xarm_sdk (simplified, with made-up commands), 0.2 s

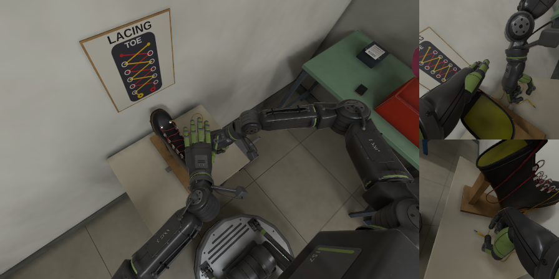R 487 -105 32, 0 0 -100, 43 90 0, 7, tips 18 31 107, 18 63 108, 6 44 74, -10 40 66, -21 39 59. L 484 -32 161, 39 -24 -89, -72 53 -45, 30, tips 55 -104 74, 27 -143 97, 4 -153 102, -18 -145 97, -40 -123 85. Base. Camera 314 154 800, 27 -34 -90, -62 -78 11
right.set_servo_cartesian([486.8, -105.5, 32.5, -179.9, -0.1, 154.4])
right.set_gripper_position(65)
right.move_thumb(17.6, 31.0, 106.6)
right.move_index(17.8, 62.7, 108.0)
right.move_middle(6.5, 43.9, 73.8)
right.move_ring(-10.0, 40.3, 66.0)
right.move_little(-21.3, 39.4, 59.1)
left.set_servo_cartesian([484.1, -32.4, 160.9, -153.2, 2.0, -125.5])
left.set_gripper_position(265)
left.move_thumb(55.0, -103.5, 74.4)
left.move_index(26.7, -143.5, 96.8)
left.move_middle(4.3, -153.4, 101.8)
left.move_ring(-17.9, -145.2, 97.4)
left.move_little(-39.7, -122.8, 84.8)
base.move(0.0, 0.0, 0.0)

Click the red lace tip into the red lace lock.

right.set_servo_cartesian([486.8, -105.5, 32.4, -179.8, -0.2, 154.4])
right.set_gripper_position(67)
right.move_index(17.3, 62.8, 107.6)
right.move_middle(6.5, 44.1, 73.1)
right.move_ring(-10.0, 40.6, 65.8)
right.move_little(-21.0, 39.3, 59.2)
left.set_servo_cartesian([483.9, -32.2, 147.0, -153.4, 1.8, -125.4])
left.move_thumb(55.1, -103.8, 74.5)
left.move_index(26.5, -143.0, 97.3)
left.move_middle(4.5, -153.0, 102.1)
left.move_ring(-17.8, -144.9, 97.2)
left.move_little(-39.6, -122.8, 84.8)
base.move(0.0, -0.1, 0.0)
